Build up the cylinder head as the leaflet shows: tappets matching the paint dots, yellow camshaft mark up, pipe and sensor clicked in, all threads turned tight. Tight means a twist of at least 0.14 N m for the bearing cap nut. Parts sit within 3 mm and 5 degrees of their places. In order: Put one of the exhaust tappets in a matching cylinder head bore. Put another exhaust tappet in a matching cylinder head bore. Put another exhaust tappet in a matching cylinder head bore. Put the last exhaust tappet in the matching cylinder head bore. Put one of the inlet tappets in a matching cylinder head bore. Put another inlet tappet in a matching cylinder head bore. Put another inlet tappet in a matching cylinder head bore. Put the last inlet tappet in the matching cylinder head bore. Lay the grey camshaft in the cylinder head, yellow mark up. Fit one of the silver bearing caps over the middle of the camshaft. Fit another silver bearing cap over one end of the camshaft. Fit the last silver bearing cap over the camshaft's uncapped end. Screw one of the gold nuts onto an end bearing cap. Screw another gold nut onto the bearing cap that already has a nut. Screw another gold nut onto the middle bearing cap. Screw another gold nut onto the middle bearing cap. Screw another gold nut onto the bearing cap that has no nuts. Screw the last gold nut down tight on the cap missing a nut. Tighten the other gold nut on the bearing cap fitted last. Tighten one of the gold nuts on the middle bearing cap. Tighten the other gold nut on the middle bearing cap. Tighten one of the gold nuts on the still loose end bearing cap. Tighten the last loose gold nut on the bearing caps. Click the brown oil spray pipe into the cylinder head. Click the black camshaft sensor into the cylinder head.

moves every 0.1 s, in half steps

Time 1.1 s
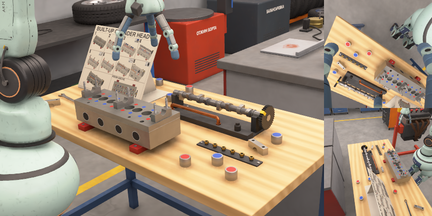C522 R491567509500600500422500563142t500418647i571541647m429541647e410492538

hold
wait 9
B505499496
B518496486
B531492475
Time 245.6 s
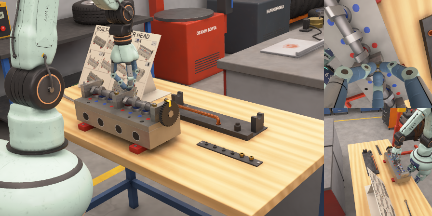C522 R465622604501600500597499475008t500488646i510506647m489506646e426502551

R500502500501616502500
R500502500501618502500
R500500500500616500500
R500500500500618500500
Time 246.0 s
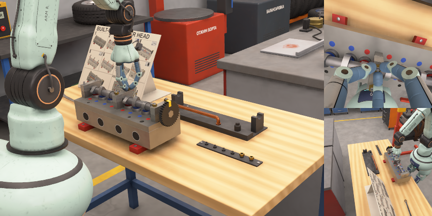C522 R465622604500600500541500409008t500488646i510506646m489506646e426502551

R500502500502616499500
R500502500502614499500
R500502500500608500500
R500502500500568500500
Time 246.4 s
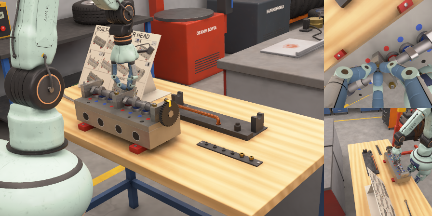C522 R465622604501600500462500407007t500488646i510506646m489506646e426502551

R500502500500524500500
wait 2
Rt500502500i496499499m503498498
Rt500501500i499500500m501499500
Rt500499500i501500500m499501500
Rt500497500i503501500m497502500
Rt500495500i504502500m496502500
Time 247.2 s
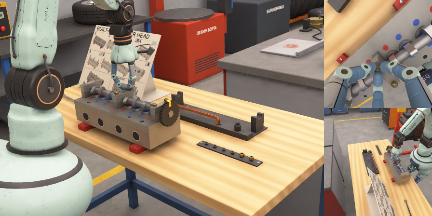C522 R465622604501600500458500409011t500487646i511506647m488507646e426502551

Rt500494500i506504500m495503500
Rt500496500i504503500
Rm498501500
R501496502
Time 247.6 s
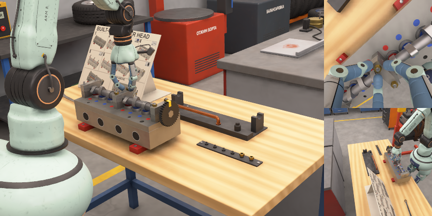C522 R465623604501600500458500409022t500481646i516510647m484509646e426502551

R500476500
R507458495500496500500
R541468483500484500500
R578492469500474500500
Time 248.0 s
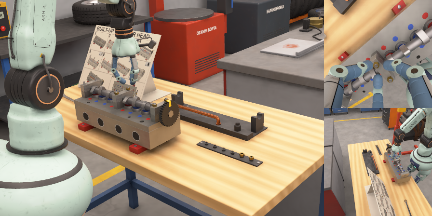C522 R469616602501600500463501407022t500481646i517510647m484509646e425501548

R603512460500466500500
R610522456500462500500
R609524454499462498500
R609524450499460498500
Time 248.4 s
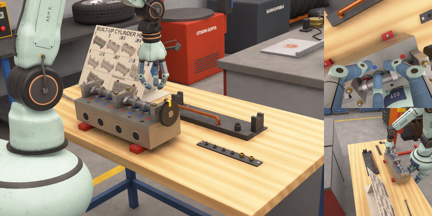C522 R492620593500600501489501401022t500481646i517510647m484509646e435504552

R608524446499460498500
R607524442499460498500
R598524437499462498500
R596526431499460496500
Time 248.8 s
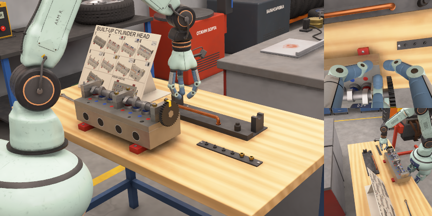C522 R515625580499600501519501402022t500481646i517510647m484509646e450510554

R592526426499460496500
R588524421499462498500
R586524415499462498500
R582524415499462498500
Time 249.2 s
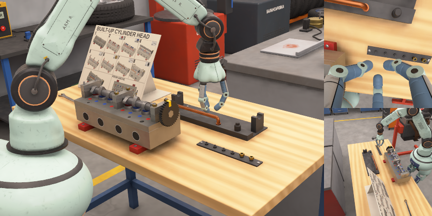C522 R534631563499600501547501412022t500481646i517510647m484509646e464517550

R581528413497460499500
R575536415497462499500
R560554431499470498500
R545570449499478498500
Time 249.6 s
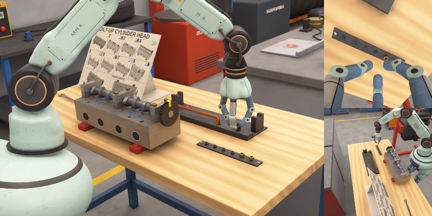C522 R550639545499600500569501428022t500481646i517510647m484509646e478528543

R525566474499488496500
R508550493
R500526500
hold
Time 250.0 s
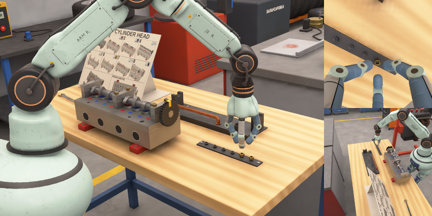C522 R553650541500600500573500432022t500481646i517510647m484509646e484534542

R500502500
hold
R500504500i499499500m501500500
R497520499t500504499i495497498m505497498
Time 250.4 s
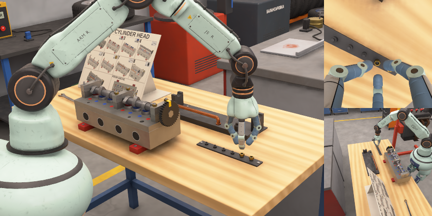C522 R553651541500600500573500432021t500481646i516509647m484509646e484534542

R496536495t500500501i499499500m501500500
R498538494500502500500t500500501
R499532496
R500518500
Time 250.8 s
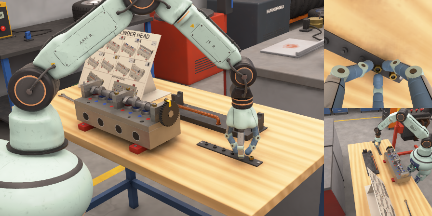C522 R553659540500600500572500431019t500482647i515509647m485509646e487538541

R500506500
hold
hold
Rt500506499i496498500m504498500
hold
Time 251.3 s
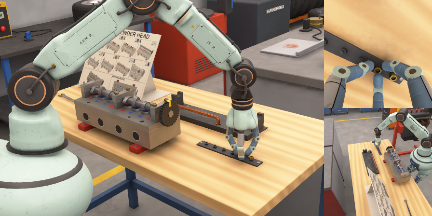C522 R553659540500600500572500431015t500485647i514508647m486508647e487538541

Rt500506500i495497500m504497500
Rt500501499i498499499m501499499
Rt500503498i494497497m505497497
Rt500505497i493496496m507496496
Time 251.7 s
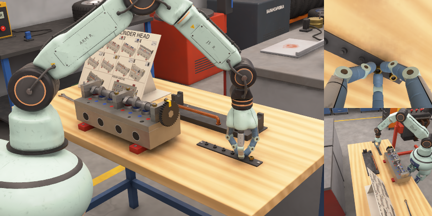C522 R553659540500600500572500431010t500488646i511506646m488507646e487538542

R498488501
R498468501
R492448514500488500500
R480436537500466500500
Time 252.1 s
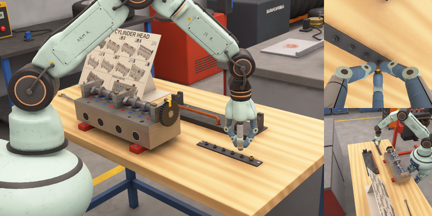C522 R551651543500600500577500436009t500488646i511506646m489507646e484534542

R466442564500444500500
R454458585500426500500
R446474596501414502500
R439478597501408502500
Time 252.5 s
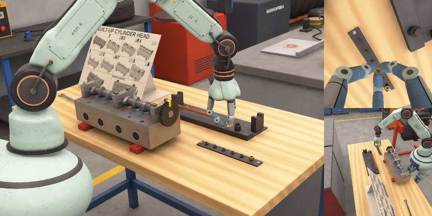C522 R541642561500600500599500489009t500488646i511506646m489507646e474525549

R435478592500408500500
R430476589500406500500
R426478582501408502500
R420478578501406502500
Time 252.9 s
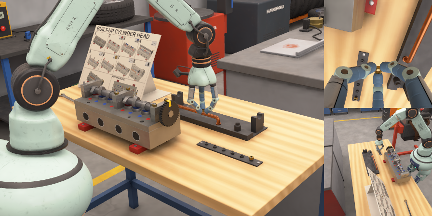C522 R525637581500600500582500557009t500488646i511506646m489507646e463519557

R417476575500404500500
R414476574500402500500
R413478570501404502500
R409476567501402502500
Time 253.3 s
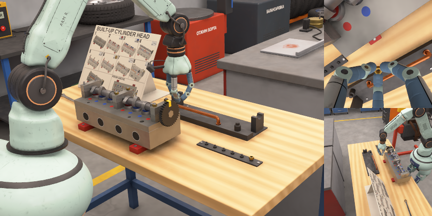C522 R506632597500600500521500598009t500488646i511506646m489507646e451513560

R407476561501400502500
R405474560501396502500
R403474556500396500500
R402476553500394500500
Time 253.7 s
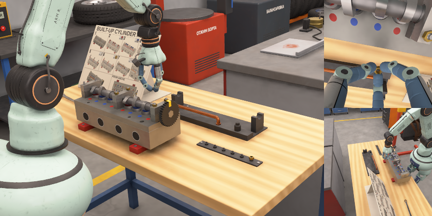C522 R484626610501600500444500583009t500488646i511506646m489507646e439508561

R401476549501394502500
R401474544501394502500
R400472541501392502500
R398474535501392502500
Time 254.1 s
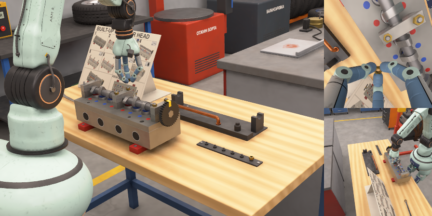C522 R462620619500600500401500515009t500488646i511506646m489507646e430505558

R398474531501392502500
R397474527500390500500
R399474520500392500500i494496497m505497498
R399474514501392502500
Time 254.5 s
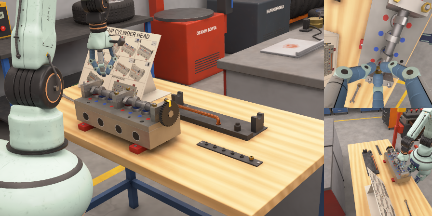C522 R439614625501600500423501436009t500488646i511506646m489507646e423502555

R403484508499396503500
R414500504499408503500
R436518504501430502500
R467534503501464502500
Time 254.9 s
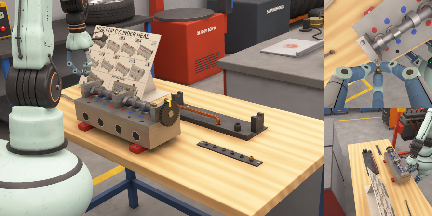C522 R423616626501600500473500404009t500488646i511506646m489507646e420502554

R490532502501488502500
hold
hold
hold
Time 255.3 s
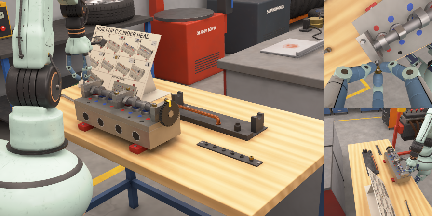C522 R422619626500600500476500403009t500488646i511506646m489507646e420502556

R500502500
R501506502
R503514501
R503516503
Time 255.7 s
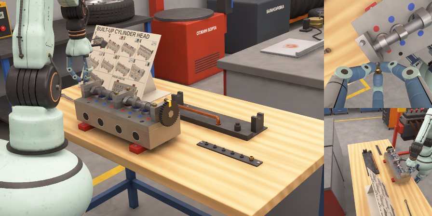C522 R423621626500600500475500403009t500488646i511506646m489507646e420503557

R501514502
R500512500
R500510500
R500506500500508500500
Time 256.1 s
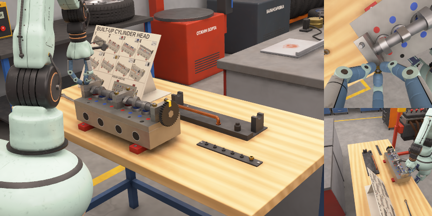C522 R423623626500600500475500403009t500488646i511506646m489507646e420504559

R500504500500524500500
R500502500500542500500
R500502500500562500500
R500502500498582501500
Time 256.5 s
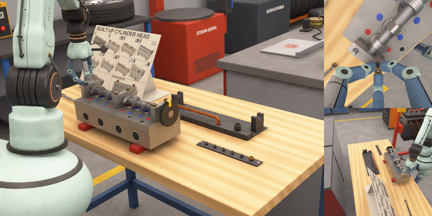C522 R423623626500600500440500420009t500488646i512505646m489507646e420504559

R498502501499598503500
R498502501500606500500i492500497m504495497
R498502501500608500500
R498502501501610502500i489505497m505494497
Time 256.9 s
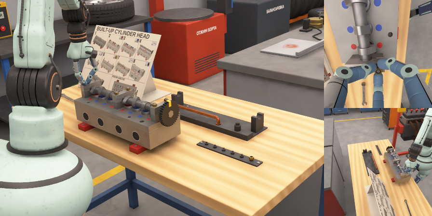C522 R423623626500600500401500487010t500488646i514498646m488507646e420504559

R498502501501608502500
R498500501498612501500i492503497m506496497
R499500503498610501500i493499497m506494496
R501500502500610500500i496494497m504493497
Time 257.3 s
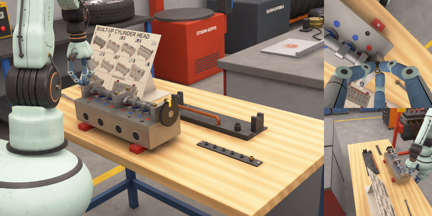C522 R423623626500600500424500565009t500487646i512504646m491508646e420504559

R500500500500610500500
R500500500501608502500m502497499
R500500500501608502500
R500500500498610501500
